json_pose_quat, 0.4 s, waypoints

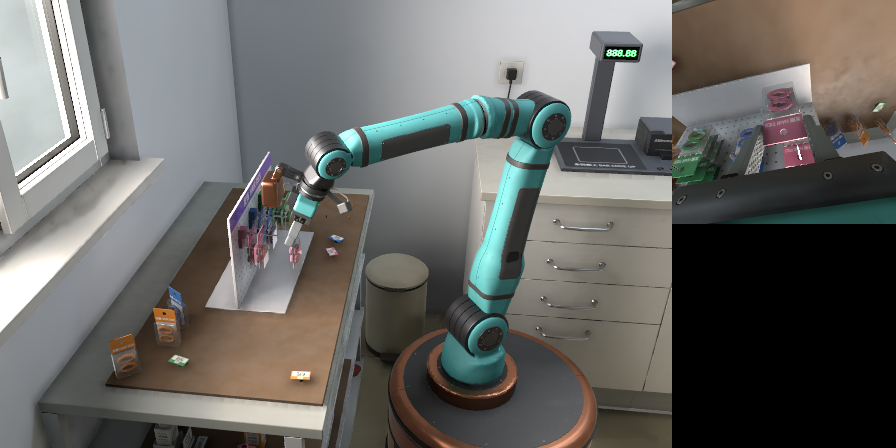R 502 253 1013, 40 2 -92, -10 100 -2, 49. Camera 76 1535 1768, 21 -85 -48, -97 -24 -1
{"arm": {"position": [0.502, 0.253, 1.013], "rotation": [0.203, -0.050, 0.978, -0.001], "gripper": 0.049}}

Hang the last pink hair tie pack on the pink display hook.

{"arm": {"position": [0.505, 0.265, 1.012], "rotation": [0.212, -0.051, 0.976, 0.008], "gripper": 0.047}}
